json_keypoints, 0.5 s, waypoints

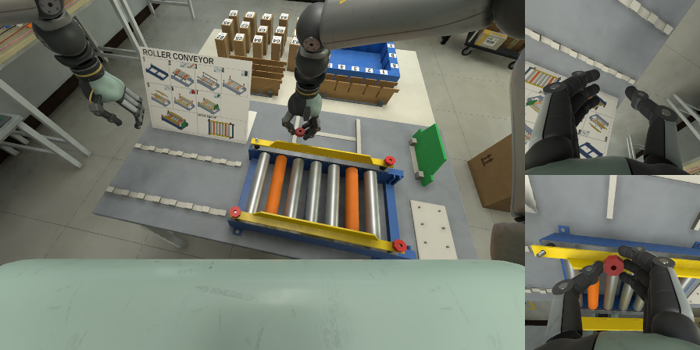R 574 -118 175, 0 -3 -100, -1 -100 3, 25, tips 0 -21 145, 23 17 146, 0 22 147, -23 17 146. L 568 403 229, 0 1 -100, -18 98 1, 38, tips 0 29 145, 23 -27 147, 0 -27 147, -23 -27 146. Base. Head 0 60. Camera 123 1 678, 50 0 -87, 0 -100 0
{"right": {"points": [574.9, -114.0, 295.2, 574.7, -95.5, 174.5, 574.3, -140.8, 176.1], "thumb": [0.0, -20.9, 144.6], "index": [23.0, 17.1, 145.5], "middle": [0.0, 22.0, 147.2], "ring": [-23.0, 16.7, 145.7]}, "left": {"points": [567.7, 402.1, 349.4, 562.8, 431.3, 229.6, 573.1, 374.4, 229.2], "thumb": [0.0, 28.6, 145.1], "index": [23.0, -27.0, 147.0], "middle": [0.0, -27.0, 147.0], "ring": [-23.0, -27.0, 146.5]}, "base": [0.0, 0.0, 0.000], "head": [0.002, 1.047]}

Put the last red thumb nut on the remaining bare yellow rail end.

{"right": {"points": [578.7, -8.2, 294.0, 571.6, -0.3, 173.5, 591.2, -24.0, 174.7], "thumb": [0.0, -16.0, 142.4], "index": [23.0, 17.8, 145.3], "middle": [0.0, 13.6, 145.0], "ring": [-23.0, 17.3, 145.4]}, "left": {"points": [567.6, 402.4, 349.4, 562.8, 431.9, 229.5, 573.2, 374.4, 229.2], "thumb": [0.0, 28.3, 145.0], "index": [23.0, -27.3, 146.9], "middle": [0.0, -27.3, 146.9], "ring": [-23.0, -26.9, 146.4]}, "base": [-0.1, 0.0, 0.000]}
